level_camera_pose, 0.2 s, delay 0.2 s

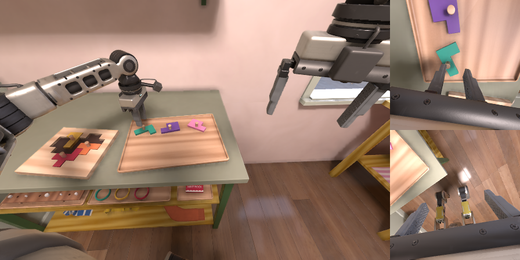R 204 158 219, 0 100 0, 95 0 -31, 110. L -207 353 444, -1 100 0, -11 0 -99, 34. Base. Camera 1251, 0 68 74, 100 0 0
R551539305500600500595500469110 L448588361499600500489500401034 B500500500

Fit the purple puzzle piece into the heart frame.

L469589365500600500490500401034
